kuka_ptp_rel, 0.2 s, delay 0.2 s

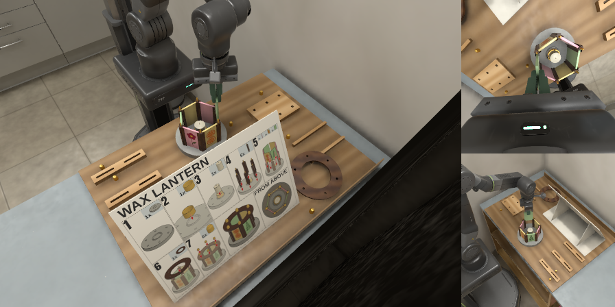R joints -7 21 97 0 62 37, 467 -15 196, 0 0 -100, -50 -87 0, 4. Torso joints 462. Base. Camera 944 -339 760, -44 35 -83, 61 79 1

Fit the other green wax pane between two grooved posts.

PTP_REL {A1 -0.10, A2 2.49, A3 1.81, A4 0.00, A5 -4.30, A6 0.09}
GRIP(0.0)
